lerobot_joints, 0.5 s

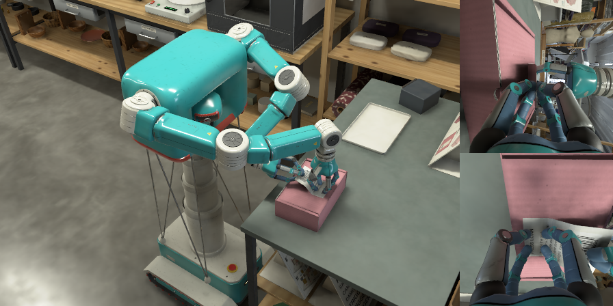R joints 85 9 -68 49 78 -90 -84, 537 6 88, 1 -2 -100, -76 65 -2, 26, tips 0 -20 123, 21 0 123, 0 20 123, -20 0 123. L joints 96 -2 -108 91 37 -115 1, 460 -1 111, 90 36 -25, -7 68 73, 0, tips 0 7 122, 8 0 123, 0 -7 123, -7 0 124. Torso joints 422. Base. Camera 1020 -1045 1206, -48 59 -65, 80 59 -6
{"right_j1.pos": 85.4, "right_j2.pos": 8.6, "right_j3.pos": -67.6, "right_j4.pos": 49.0, "right_j5.pos": 78.5, "right_j6.pos": -89.5, "right_j7.pos": -83.8, "right_grip.pos": 21, "right_thumb_x.pos": 0.0, "right_thumb_y.pos": -20.4, "right_thumb_z.pos": 123.2, "right_index_x.pos": 20.7, "right_index_y.pos": 0.0, "right_index_z.pos": 123.3, "right_middle_x.pos": 0.0, "right_middle_y.pos": 19.5, "right_middle_z.pos": 122.8, "right_ring_x.pos": -19.6, "right_ring_y.pos": 0.0, "right_ring_z.pos": 122.7, "left_j1.pos": 95.6, "left_j2.pos": -1.6, "left_j3.pos": -107.7, "left_j4.pos": 91.4, "left_j5.pos": 37.2, "left_j6.pos": -114.6, "left_j7.pos": 1.2, "left_grip.pos": 0, "left_thumb_x.pos": 0.0, "left_thumb_y.pos": 7.0, "left_thumb_z.pos": 122.1, "left_index_x.pos": 7.5, "left_index_y.pos": 0.0, "left_index_z.pos": 123.0, "left_middle_x.pos": 0.0, "left_middle_y.pos": -6.7, "left_middle_z.pos": 123.3, "left_ring_x.pos": -7.5, "left_ring_y.pos": 0.0, "left_ring_z.pos": 124.3, "t1.pos": 421.7, "forward.pos": 0.0, "left.pos": 0.0, "turn_left.pos": 0.0}

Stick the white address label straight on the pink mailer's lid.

{"right_j1.pos": 84.5, "right_j2.pos": 7.9, "right_j3.pos": -68.0, "right_j4.pos": 47.9, "right_j5.pos": 78.3, "right_j6.pos": -88.8, "right_j7.pos": -84.6, "right_grip.pos": 25, "right_thumb_x.pos": 0.0, "right_thumb_y.pos": -20.9, "right_thumb_z.pos": 123.3, "right_index_x.pos": 20.3, "right_index_y.pos": 0.0, "right_index_z.pos": 123.2, "right_middle_x.pos": 0.0, "right_middle_y.pos": 23.6, "right_middle_z.pos": 124.7, "right_ring_x.pos": -23.6, "right_ring_y.pos": 0.0, "right_ring_z.pos": 124.7, "left_j1.pos": 96.5, "left_j2.pos": -0.9, "left_j3.pos": -108.7, "left_j4.pos": 94.3, "left_j5.pos": 36.6, "left_j6.pos": -113.7, "left_j7.pos": 2.0, "left_grip.pos": 8, "left_thumb_x.pos": 0.0, "left_thumb_y.pos": 11.0, "left_thumb_z.pos": 121.3, "left_index_x.pos": 11.1, "left_index_y.pos": 0.0, "left_index_z.pos": 122.1, "left_middle_x.pos": 0.0, "left_middle_y.pos": -11.7, "left_middle_z.pos": 122.6, "left_ring_x.pos": -11.0, "left_ring_y.pos": 0.0, "left_ring_z.pos": 123.4, "t1.pos": 423.3, "forward.pos": -0.1, "left.pos": 0.0, "turn_left.pos": 0.0}
